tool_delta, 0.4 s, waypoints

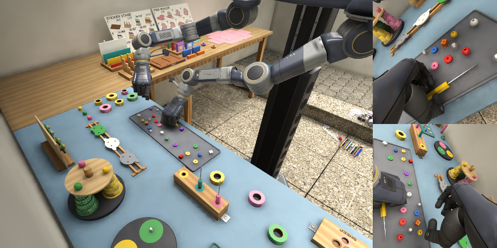R -165 501 825, 0 100 -3, 7 -3 -100, 13, tips 18 27 106, 17 67 108, 6 43 74, -10 40 66, -21 39 60. L -68 641 818, 2 100 2, 74 -3 68, 9, tips 17 -30 106, 18 -64 108, 6 -44 75, -10 -40 66, -22 -39 59. Base. Camera 1444, 0 62 79, 100 0 0

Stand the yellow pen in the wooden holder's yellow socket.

R500500500500500500499t500500501i500499500m500500500r500500499l500500500 L500500500500500500493t500496500i501507500m500500500r500500500l500500500 B500500500
